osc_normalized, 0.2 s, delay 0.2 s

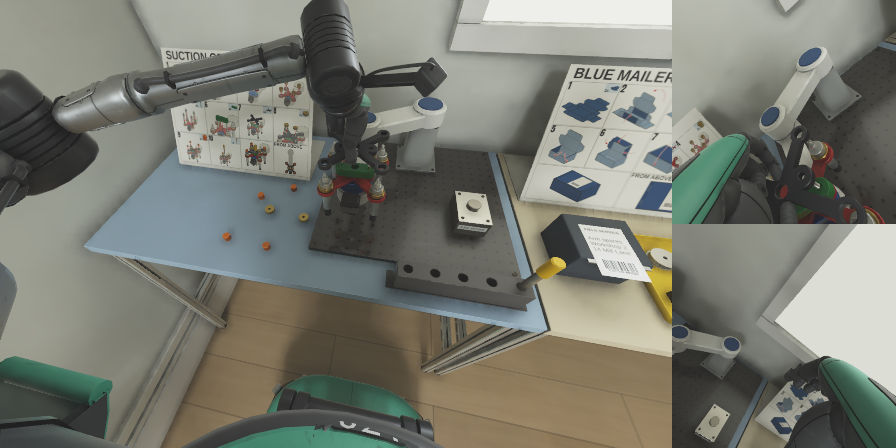R 478 -213 498, 0 -1 -100, 100 0 0, 96, tips 15 -12 123, 21 106 124, 4 106 125, -13 107 122, -28 104 102. L 517 63 195, 0 1 -100, -100 0 0, 13, tips 17 -27 107, 17 -65 108, 6 -45 63, -10 -43 56, -22 -42 51. Base. Head 11 45. Camera 139 16 481, 59 14 -80, 19 -98 -3

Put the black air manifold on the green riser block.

[0.000, 0.000, 0.000, 0.000, 0.000, 0.000, -1.00, 0.000, 0.000, 0.000, 0.000, 0.000, 0.000, 0.000, 0.000, 0.000, 0.000, 0.000, 0.000, 0.000, 0.000, 0.000, 0.000, 0.000, -0.021, -0.016, 0.011, -0.029, 1.00, 0.000, 0.000, 0.000, 0.000, 0.000, 0.000, 0.000, 0.000, 0.000, 0.000, 0.000, 0.000, 0.000, 0.000, 0.000, 0.000, 0.000, 0.000, 0.000, 0.000]
